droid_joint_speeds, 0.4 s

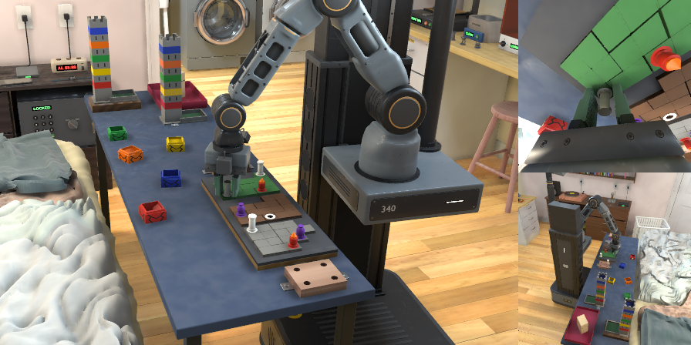R joints 94 28 119 0 33 -69, 36 -393 41, 0 0 -100, 42 91 0, 27. Torso joints 358. Base. Camera 1347 -699 707, -87 25 -42, 26 96 3

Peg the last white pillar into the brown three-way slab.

[0.00, -0.07, 0.00, 0.00, 0.07, 0.00, 0.68, 0.000, 0.000, 0.000, 0.000]
